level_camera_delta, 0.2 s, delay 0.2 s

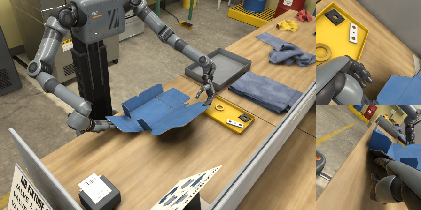R -232 980 883, 5 100 4, 77 -6 64, 50, tips 27 82 94, 33 143 97, 6 153 102, -22 144 97. L 289 886 1088, -67 30 -68, -69 -59 42, 36, tips 17 -20 124, 26 -73 124, 6 -73 125, -15 -73 121. Base. Camera 1804, 4 65 76, 100 -5 0

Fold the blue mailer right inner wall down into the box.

R500500500500500500501t500500500i500501499r500500500 L455509469499500511489t500494500i500504500m500506500r500506500 B500500500
